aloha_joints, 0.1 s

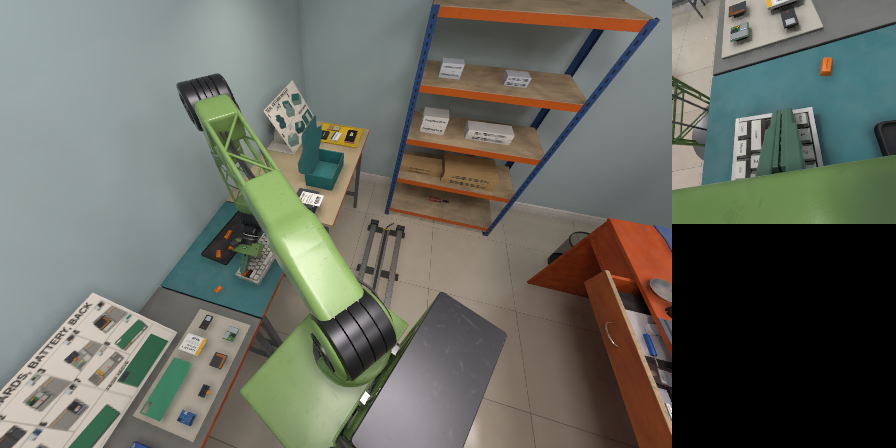R joints 15 70 119 58 46 -10, 602 5 37, -31 71 -63, 92 40 0, 0. Torso joints 877. Base. Camera -11 136 991, 40 -48 -78, -77 -64 0
[0.264, 1.219, 2.078, 1.012, 0.799, -0.173, 0.00, 0.877, 0.000, 0.000, 0.000]

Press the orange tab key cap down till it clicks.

[0.249, 1.192, 2.108, 1.086, 0.808, -0.182, 0.35, 0.877, 0.000, 0.000, 0.000]
